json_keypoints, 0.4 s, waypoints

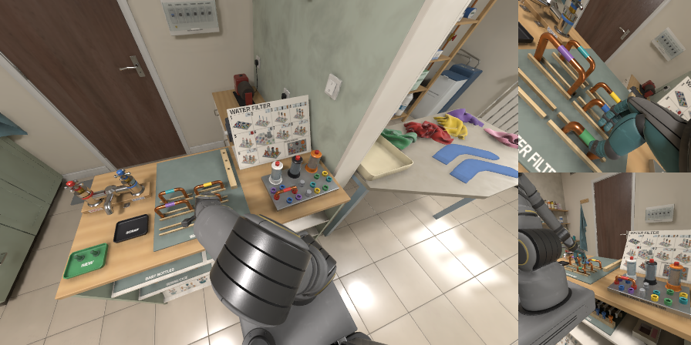R 372 208 934, 0 -1 -100, 100 1 0, 27, tips 13 20 105, 17 59 106, 3 59 105. Base. Head -19 51. Camera 11 135 1545, 60 -20 -78, -32 -95 0
{"arm": {"points": [371.5, 208.9, 1053.6, 348.4, 207.9, 933.5, 395.3, 208.3, 933.6], "thumb": [12.5, 19.6, 104.7], "index": [17.5, 58.7, 105.8], "middle": [3.1, 59.5, 105.3]}, "base": [0.0, 0.0, 0.000], "head": [-0.330, 0.890]}

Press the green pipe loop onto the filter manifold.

{"arm": {"points": [371.6, 208.7, 1047.6, 348.4, 207.9, 927.5, 395.2, 208.3, 927.6], "thumb": [12.7, 19.5, 104.7], "middle": [3.2, 58.6, 105.3]}, "base": [0.0, -1.2, 0.000], "head": [-0.320, 0.891]}
